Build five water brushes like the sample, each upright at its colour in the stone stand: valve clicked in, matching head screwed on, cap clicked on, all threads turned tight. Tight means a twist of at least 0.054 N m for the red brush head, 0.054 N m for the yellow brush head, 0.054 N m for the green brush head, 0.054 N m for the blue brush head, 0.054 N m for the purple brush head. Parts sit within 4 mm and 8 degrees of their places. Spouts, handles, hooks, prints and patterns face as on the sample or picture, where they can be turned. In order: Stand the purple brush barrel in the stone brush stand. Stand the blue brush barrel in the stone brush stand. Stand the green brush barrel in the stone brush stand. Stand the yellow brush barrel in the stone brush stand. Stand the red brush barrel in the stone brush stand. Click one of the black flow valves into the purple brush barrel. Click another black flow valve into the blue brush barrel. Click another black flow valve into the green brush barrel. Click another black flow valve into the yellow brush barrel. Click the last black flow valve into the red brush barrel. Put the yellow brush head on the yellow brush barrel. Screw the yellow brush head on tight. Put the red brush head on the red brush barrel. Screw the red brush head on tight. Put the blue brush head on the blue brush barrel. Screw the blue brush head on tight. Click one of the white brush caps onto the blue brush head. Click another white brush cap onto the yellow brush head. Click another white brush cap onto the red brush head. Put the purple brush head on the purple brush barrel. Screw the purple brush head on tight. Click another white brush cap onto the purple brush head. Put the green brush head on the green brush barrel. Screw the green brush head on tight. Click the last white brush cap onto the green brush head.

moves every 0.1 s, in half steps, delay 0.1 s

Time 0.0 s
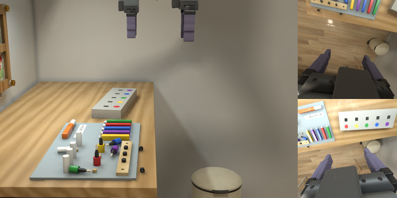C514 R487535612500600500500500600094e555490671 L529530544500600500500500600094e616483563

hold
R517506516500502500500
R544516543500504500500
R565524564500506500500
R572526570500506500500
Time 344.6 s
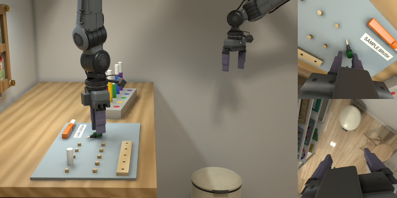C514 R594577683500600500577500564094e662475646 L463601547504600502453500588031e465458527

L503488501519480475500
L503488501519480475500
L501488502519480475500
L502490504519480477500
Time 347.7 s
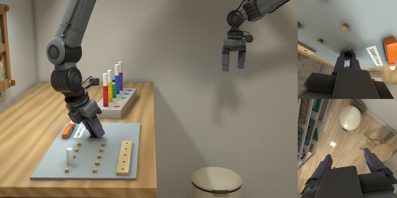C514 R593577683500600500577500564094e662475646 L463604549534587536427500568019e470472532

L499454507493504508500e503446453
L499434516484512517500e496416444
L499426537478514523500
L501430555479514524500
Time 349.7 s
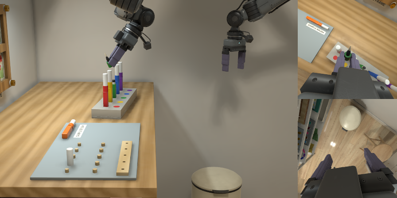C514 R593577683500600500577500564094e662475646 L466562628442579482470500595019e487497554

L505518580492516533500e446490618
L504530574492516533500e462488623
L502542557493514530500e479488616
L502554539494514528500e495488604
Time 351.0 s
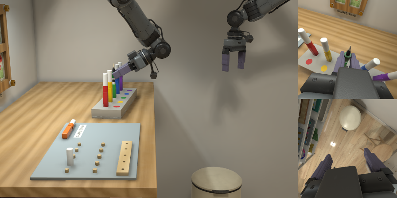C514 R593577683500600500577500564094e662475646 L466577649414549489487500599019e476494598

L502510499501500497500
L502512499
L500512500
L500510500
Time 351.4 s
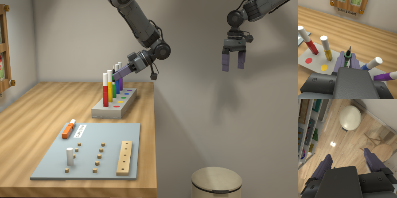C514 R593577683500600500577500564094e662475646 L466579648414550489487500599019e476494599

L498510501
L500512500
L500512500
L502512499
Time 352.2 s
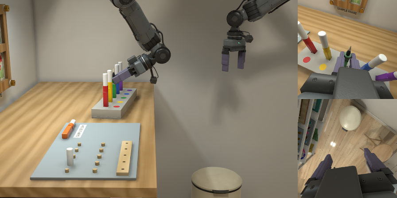C514 R593577683500600500577500564094e662475646 L466582649414549489487500599019e478495601

L500500500500500500500
hold
hold
L502500499500500500511
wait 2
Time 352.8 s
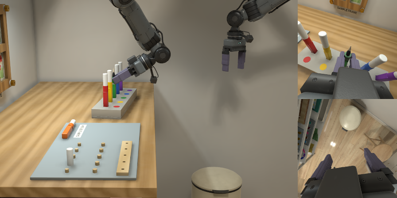C514 R593577683500600500577500564094e662475646 L466582649414550489487500599019e477495601

hold
hold
hold
L500500500500498496500
L500502500503492483500
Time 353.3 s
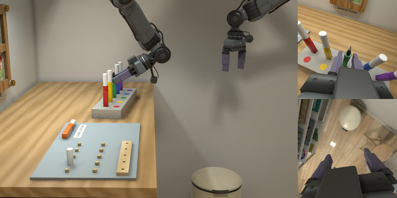C514 R593577683500600500577500564094e662475646 L466582648414550489487500599030e477495601

L497502499504488473500
L497500499506486468500e484500443
L500502500507486465500
L499502498510486466500
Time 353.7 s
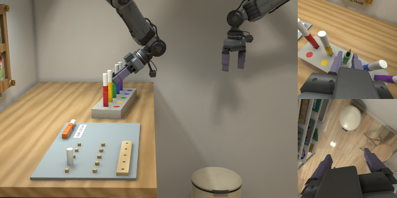C514 R593577683500600500577500564094e662475646 L466582649423562485480500598030e475495593

L500500500510486466500
L500500500510486466500
L500502500512486467500
L500502500513486469500
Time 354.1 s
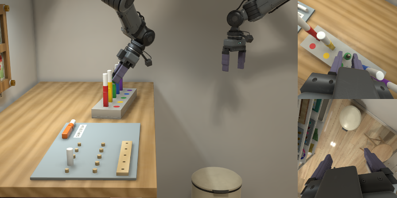C514 R593577683500600500577500564094e662475646 L467583649447583482468500595030e479498580

L500502500513484469500
L500502500515484468500
L498502501515486468500
L498502501516486469500
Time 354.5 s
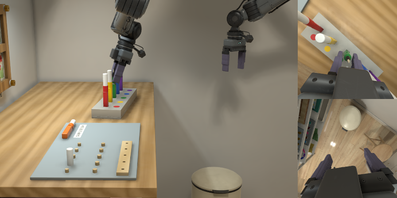C514 R593577683500600500577500564094e662475646 L467583649472595487458500591030e491503572

L498500501517484471500
L500500500515486472500
L500502500513476478500
L500502500508446489500
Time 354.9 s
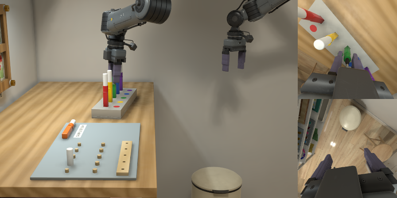C514 R593577683500600500577500564094e662475646 L467583649495600497448500586030e507508576

L499500498502422499500
L500500500499414503500
L498500501501412502500
L499498503500414500500
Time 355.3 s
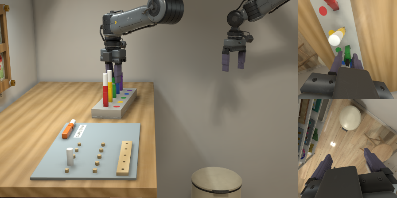C514 R593577683500600500577500564094e662475646 L467584648500600500413500548030e516509578

L500500500498414501500e533502508
L500500500498414501500
L502500499501428502500e522500513
L498498501501462502500
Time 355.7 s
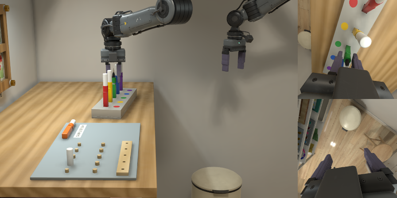C514 R593577683500600500577500564094e662475646 L467584649501600500400501492030e522509580

L502500499
L499500498498500501500
L499500498498500501482
hold
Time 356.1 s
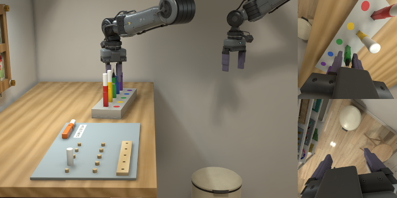C514 R593577683500600500577500564094e662475646 L467584648500600500406500467030e524509581

L501502502
hold
hold
L500500500
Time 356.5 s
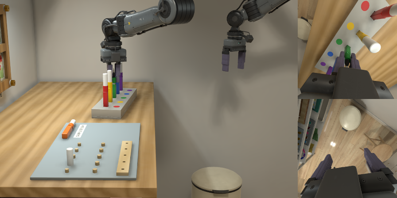C514 R593577683500600500577500564094e662475646 L467584649500600500406500467019e524509581

hold
L500500500500500500504
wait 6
L500500500500546500500
L500500500502592499500
L499500498502608499500
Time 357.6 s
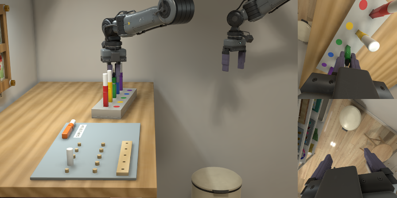C514 R593577683500600500577500564094e662475646 L467584649500600500402500480019e523509580

L500500500500608500500
L500500500500606500500
L500500500499608498500
L500500500499608498500e470498499
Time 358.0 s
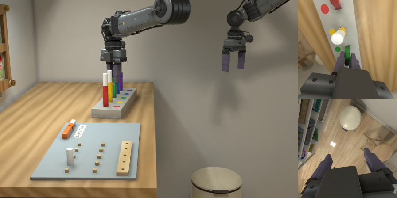C514 R593577683500600500577500564094e662475646 L467584649499600500419499559019e520509578

L500500500499606498500
L502500499501606497500
L503502501499606498500
L502502499499608498500e451494500
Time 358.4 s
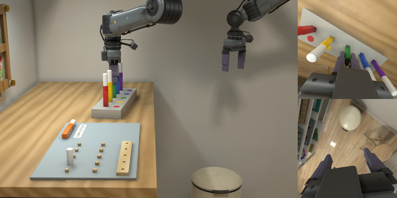C514 R593577683500600500577500564094e662475646 L466584649500600500488500599019e513509577

L500500500499608498500
L500500500499606498500
L502502499499606498500
L502500499499608498500
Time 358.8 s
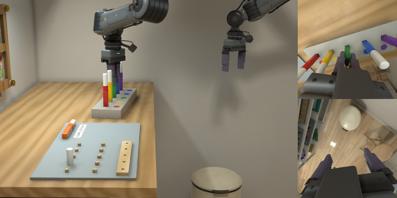C514 R593577683500600500577500564094e662475646 L466584649499600500565501576019e501507577

L502500499499608498500
L500500500499606498500
L500500500499606498500
L500500500500606500500
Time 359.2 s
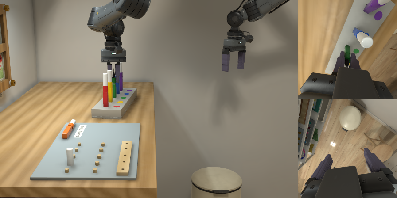C514 R593577683500600500577500564094e662475646 L467584649500600500600500503019e487502575

L500500500500606500500
L500500500499608498500
L500500500499608498500
L502500499500608500500
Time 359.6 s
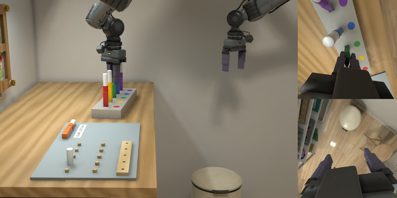C514 R593577683500600500577500564094e662475646 L467584649500600500570500429019e476496576

L501500497500608500500
L499500498499608498500
L500500500499608498500
L500500500500608500500
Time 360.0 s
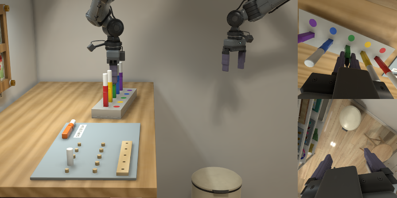C514 R593577683500600500577500564094e662475646 L467584649500600501496501400019e467490577

L502500499500608500500
L502500499500608500500
L500500500498608501500
L500500500498606501500
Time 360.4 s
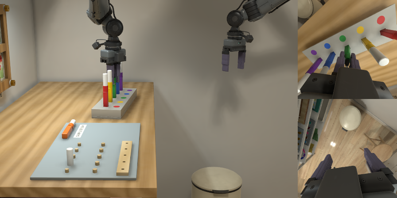C514 R593577683500600500577500564094e662475646 L467584649500600501424500436019e461484580

L500500500499600498510
L499500498499562498500
L499500498500522500500
hold
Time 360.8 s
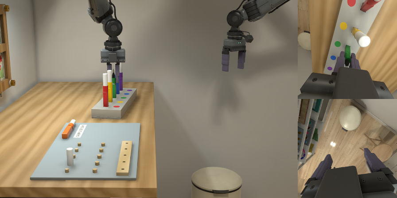C514 R593577683500600500577500564094e662475646 L467584649500600500400500497019e457480583

L500500500
hold
hold
hold
L500500500500456500500
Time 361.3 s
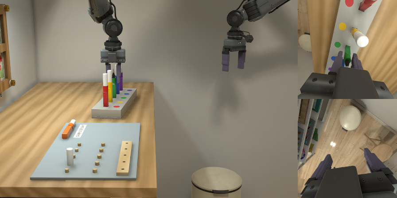C514 R593577683500600500577500564094e662475646 L467584649500600500400500499029e457480583

L500500500500412500500
L502500499500398500500
L500500500500396500500
L500500500500396500500
